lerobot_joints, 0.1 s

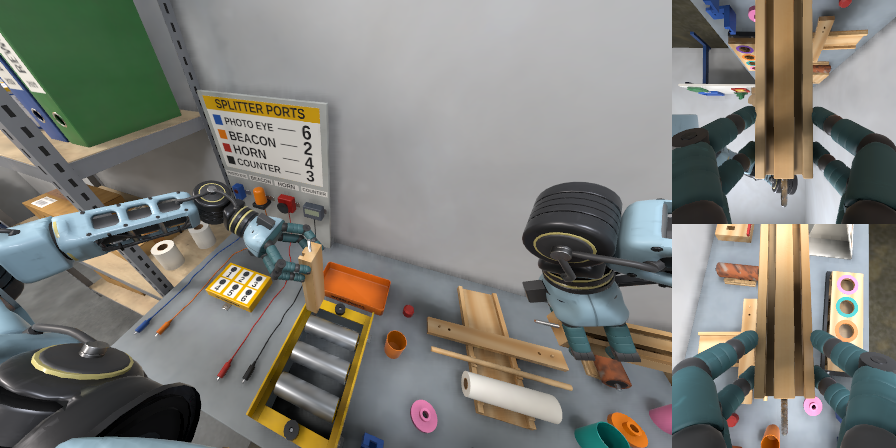R joints 128 42 -118 121 -83 107 62, 401 -257 362, 7 -57 -82, -99 -12 -1, 41, tips 19 -28 130, 19 29 131, -19 29 131, -19 -29 131. L joints 26 90 -35 119 -28 60 6, 379 189 344, 1 -91 -42, 100 1 0, 42, tips 19 29 130, 19 -29 131, -19 -29 131, -19 29 131. Torso joints 753. Base. Head 22 41. Camera 132 31 700, 70 27 -66, 37 -93 0
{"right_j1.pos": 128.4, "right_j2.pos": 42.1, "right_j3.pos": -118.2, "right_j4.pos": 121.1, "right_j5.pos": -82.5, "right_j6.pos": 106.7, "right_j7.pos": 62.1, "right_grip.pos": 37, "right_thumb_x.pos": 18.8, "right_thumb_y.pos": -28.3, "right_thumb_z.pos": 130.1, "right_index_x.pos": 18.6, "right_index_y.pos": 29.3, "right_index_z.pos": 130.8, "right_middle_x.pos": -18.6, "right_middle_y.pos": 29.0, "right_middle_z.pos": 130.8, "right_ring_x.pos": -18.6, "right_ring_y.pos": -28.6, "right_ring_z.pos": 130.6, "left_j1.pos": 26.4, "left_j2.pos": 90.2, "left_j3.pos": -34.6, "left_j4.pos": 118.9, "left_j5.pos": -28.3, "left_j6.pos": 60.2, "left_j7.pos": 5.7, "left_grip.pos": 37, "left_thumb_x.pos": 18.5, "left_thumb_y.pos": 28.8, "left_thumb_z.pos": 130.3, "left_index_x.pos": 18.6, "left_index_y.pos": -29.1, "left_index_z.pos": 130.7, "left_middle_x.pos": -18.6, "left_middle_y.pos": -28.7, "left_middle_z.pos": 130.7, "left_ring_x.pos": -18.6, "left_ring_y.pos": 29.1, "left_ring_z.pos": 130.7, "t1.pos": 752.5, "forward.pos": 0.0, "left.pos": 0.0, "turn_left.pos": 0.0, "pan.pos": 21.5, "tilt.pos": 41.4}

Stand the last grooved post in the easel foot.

{"right_j1.pos": 128.1, "right_j2.pos": 41.6, "right_j3.pos": -118.3, "right_j4.pos": 120.5, "right_j5.pos": -82.6, "right_j6.pos": 106.7, "right_j7.pos": 61.9, "right_grip.pos": 24, "right_thumb_x.pos": 18.8, "right_thumb_y.pos": -7.2, "right_thumb_z.pos": 123.2, "right_index_x.pos": 18.6, "right_index_y.pos": -6.2, "right_index_z.pos": 116.3, "right_middle_x.pos": -18.6, "right_middle_y.pos": -6.0, "right_middle_z.pos": 116.8, "right_ring_x.pos": -18.6, "right_ring_y.pos": 5.4, "right_ring_z.pos": 116.6, "left_j1.pos": 26.5, "left_j2.pos": 89.4, "left_j3.pos": -34.5, "left_j4.pos": 118.2, "left_j5.pos": -28.9, "left_j6.pos": 60.7, "left_j7.pos": 6.1, "left_grip.pos": 24, "left_thumb_x.pos": 18.5, "left_thumb_y.pos": 11.4, "left_thumb_z.pos": 126.1, "left_index_x.pos": 18.6, "left_index_y.pos": 1.6, "left_index_z.pos": 118.9, "left_middle_x.pos": -18.6, "left_middle_y.pos": 2.2, "left_middle_z.pos": 118.8, "left_ring_x.pos": -18.6, "left_ring_y.pos": -1.1, "left_ring_z.pos": 119.7, "t1.pos": 752.6, "forward.pos": -34.7, "left.pos": -35.8, "turn_left.pos": 0.0, "pan.pos": 21.5, "tilt.pos": 41.4}
